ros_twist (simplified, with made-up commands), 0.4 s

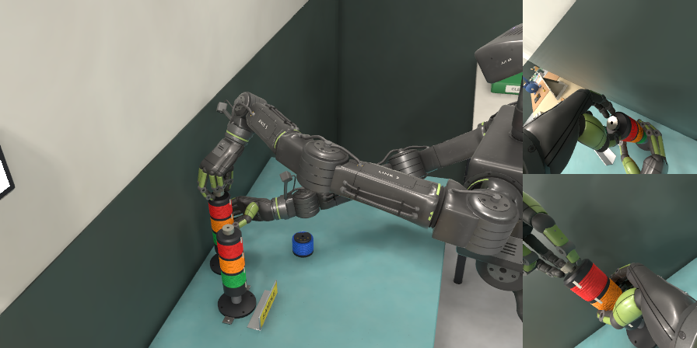R 665 218 937, 34 92 -20, 94 -34 0, 50, tips 16 15 124, 21 79 126, 4 80 126, -12 79 122, -28 88 110. L 664 220 1041, 0 0 -100, -36 -93 -1, 34, tips 15 -22 124, 24 -71 125, 7 -71 125, -10 -40 66, -22 -39 60. Base. Camera -76 1110 1798, 48 -70 -53, -85 -53 -6

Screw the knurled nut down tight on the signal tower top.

right_twist: {linear: {x: 0.000, y: 0.000, z: 0.000}, angular: {x: 0.00, y: 0.00, z: 0.00}}
right_gripper: {position: 0.035}
right_thumb: {thumb_x: 0.000, thumb_y: 0.000, thumb_z: 0.000}
right_index: {index_x: 0.000, index_y: 0.000, index_z: 0.000}
right_middle: {middle_x: 0.000, middle_y: 0.000, middle_z: 0.000}
right_ring: {ring_x: 0.000, ring_y: 0.000, ring_z: 0.000}
right_little: {little_x: 0.000, little_y: 0.000, little_z: 0.000}
left_twist: {linear: {x: 0.001, y: 0.001, z: 0.002}, angular: {x: 0.01, y: 0.02, z: -0.04}}
left_gripper: {position: 0.023}
left_thumb: {thumb_x: 0.000, thumb_y: -0.012, thumb_z: 0.000}
left_index: {index_x: 0.000, index_y: 0.015, index_z: 0.000}
left_middle: {middle_x: 0.000, middle_y: 0.016, middle_z: 0.000}
left_ring: {ring_x: 0.000, ring_y: 0.000, ring_z: 0.000}
left_little: {little_x: 0.000, little_y: 0.000, little_z: 0.000}
cmd_vel: {linear: {x: 0.000, y: 0.000}, angular: {z: 0.000}}
